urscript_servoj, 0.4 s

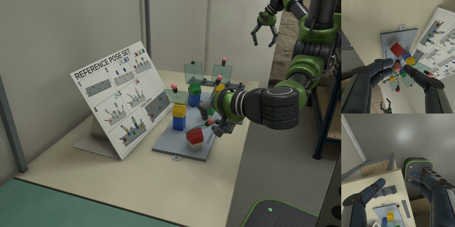R joints 41 -4 119 30 -90 142, 396 -412 181, -4 9 -99, -99 -10 3, 54, tips 0 -36 145, 12 35 146, -12 35 146. L joints 92 -20 112 78 -99 119, 260 403 157, 59 -39 -71, 81 28 51, 21, tips 0 19 144, 12 -19 146, -12 -19 146. Torso joints 769. Base. Camera -49 1041 550, 51 -72 -47, -82 -57 0
servoj([0.7109, -0.0723, 2.0836, 0.5238, -1.5704, 2.4854]) # right
rq_move(146) # right
set_thumb([0.000, -0.036, 0.145]) # right
set_index([0.012, 0.035, 0.146]) # right
set_middle([-0.012, 0.035, 0.146]) # right
servoj([1.6085, -0.3490, 1.9507, 1.3587, -1.7344, 2.0838]) # left
rq_move(212) # left
set_thumb([0.000, 0.019, 0.144]) # left
set_index([0.012, -0.019, 0.146]) # left
set_middle([-0.012, -0.019, 0.146]) # left
set_torso([0.769])
set_base([0.000, 0.000, 0.0000])

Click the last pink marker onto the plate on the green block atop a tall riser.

servoj([0.6327, -0.1481, 2.1248, 0.5552, -1.5513, 2.3455]) # right
rq_move(171) # right
set_thumb([0.000, -0.031, 0.145]) # right
set_index([0.012, 0.030, 0.147]) # right
set_middle([-0.012, 0.030, 0.147]) # right
servoj([1.6684, -0.3161, 2.0045, 1.3465, -1.8073, 2.1309]) # left
rq_move(196) # left
set_thumb([0.000, 0.024, 0.145]) # left
set_index([0.012, -0.023, 0.147]) # left
set_middle([-0.012, -0.022, 0.147]) # left
set_base([0.000, 0.000, -0.0004])
